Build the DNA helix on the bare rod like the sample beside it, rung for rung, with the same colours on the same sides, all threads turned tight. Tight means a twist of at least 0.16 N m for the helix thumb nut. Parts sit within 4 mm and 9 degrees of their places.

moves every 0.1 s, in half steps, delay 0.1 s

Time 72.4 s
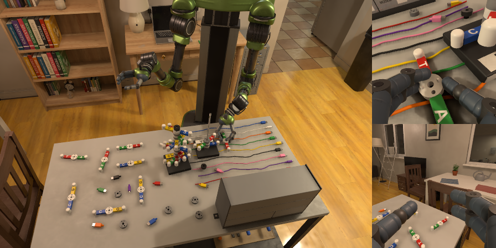C546 R426686495430502429429486569044t500469645i512530646m488530646e484751588 L561766477489550414406522525021t500519644i512488643m488475647e610754600

L501472503t500499500i500496502
L502448501500502500500i500497501
L502426501500504500500i500497500m500507498
L505396503498510499500t500497499i500497500
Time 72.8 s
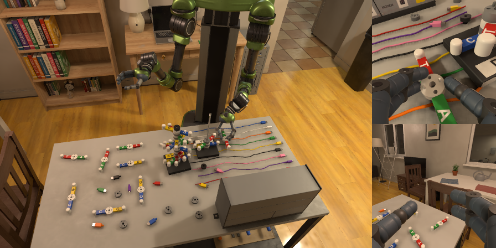C546 R426686495430502429429486569044t500469645i512530646m488530646e484751588 L561759477488550414406522526025t500522645i512484645m488477647e610754598

L509376505500514500500
L507360504500516500500
L504356500500516500500t500494499i500502500m500508498
L499356494500516500500t500491497i500505499m500510497
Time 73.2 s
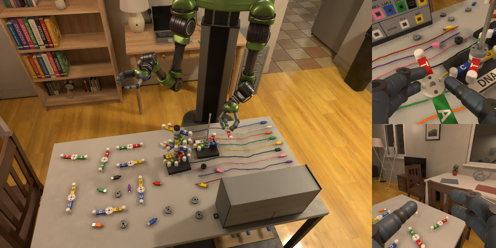C546 R426686495430502429429486569044t500469645i512530646m488530646e484751588 L562736477481550416408522534026t500522645i512482645m488477647e606754587

L495356490500514500500t500489497i500506499m500512497
L486358484500514500500t500489496m500513496
L475358483500514500500t500490497m500512496
L459366479500514500500t500493498i500500501m500511497
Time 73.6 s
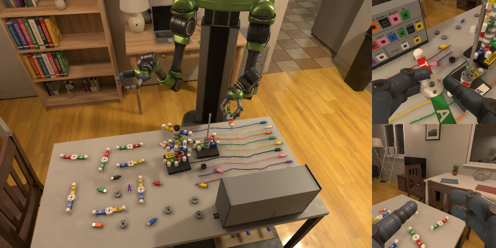C546 R426686495430502429429486569044t500469645i512530646m488530646e484751588 L559711475473550418412522542021t500520644i512487644m488476647e601750562

L443378482500514500500t500496500i500497501m500509498
L429414489500512500500t500498500i500496501m500508498
L426448502499512502500t500499500i500496501m500507498
L446480507t500499500i500496501m500506499
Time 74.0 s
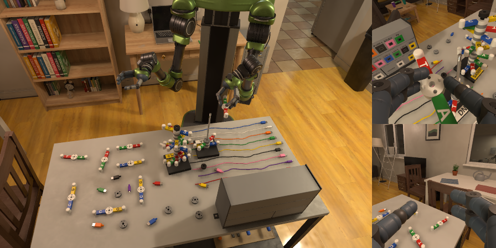C546 R426686495430502429429486569044t500469645i512530646m488530646e484751589 L548695472467550420415522548024t500522645i512484645m488476647e593740544

Lt500499500m500505499
hold
Li500498500
Lt500499499
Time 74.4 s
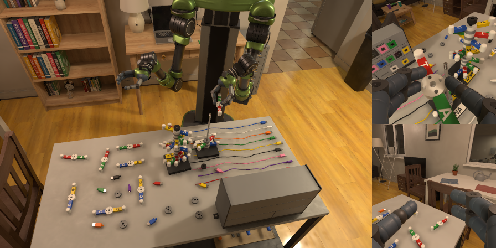C546 R426686495430502429429486569044t500469645i512530646m488530646e484751589 L545694473466550420416522550027t500523646i512481646m488477647e591740544

L498498499m500504499
L482500484500502500500t500497499i500501500m500505499
L463500468t500493498i500503499m500507498
L452502456500504500500t500490497i500506499m500510497
L450504455500504500500t500489497i500506499m500511497
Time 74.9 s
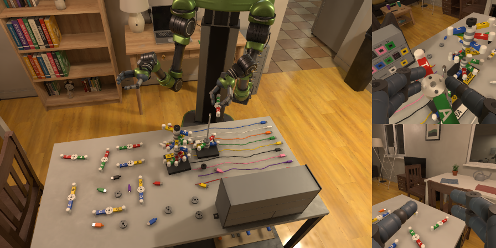C546 R426686495430502429429486569044t500469645i512530646m488530646e484751589 L541694469465550421416522551026t500522645i512482645m488477647e589738542

L460502466t500491497i500504499
L475502480500504500500t500494499i500501500m500509498
L489502491t500497500i500497501m500508498
L497506498t500498500i500496501m500507498
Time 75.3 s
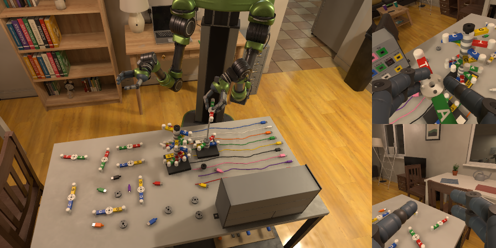C546 R426686495430502429429486569044t500469645i512530646m488530646e484751589 L534695463463550422418522552023t500521645i512486645m488476647e586736540

L502510501t500499499i500495501m500506498
L502510501t500499500m500505499
L502508501i500497501m500504499
L502506501t500497499i500499500m500505499
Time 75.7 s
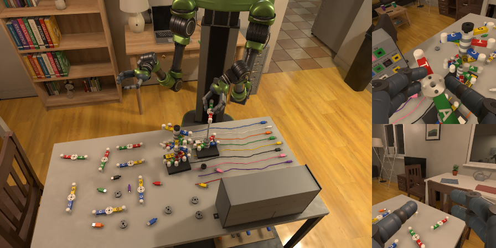C546 R426686495430502429429486569044t500469645i512530646m488530646e484751589 L533697463463550422418522553027t500523646i512482646m488477647e587737541

L502506504t500495499i500501500m500506499
L502506504i500501500m500505499
Lt500496499
Lt500497499
